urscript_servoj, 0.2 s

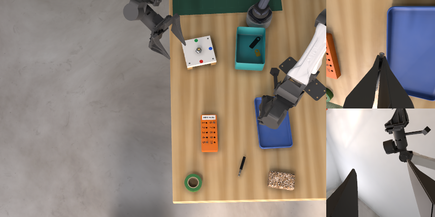R joints 16 9 104 16 16 -40, 405 -39 207, -6 98 -17, -100 -6 -5, 75. L joints -14 -9 122 58 74 25, 292 292 90, 21 -23 -95, -58 75 -31, 6. Camera 866 568 1627, -19 -31 -93, -75 65 -7
servoj([0.2791, 0.1508, 1.8166, 0.2796, 0.2818, -0.7027]) # right
rq_move(1) # right
servoj([-0.2459, -0.1601, 2.1298, 1.0197, 1.2929, 0.4384]) # left
rq_move(235) # left

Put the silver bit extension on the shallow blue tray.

servoj([-0.3200, -0.1020, 2.1061, 1.0950, 1.4065, 0.5579]) # left
rq_move(255) # left
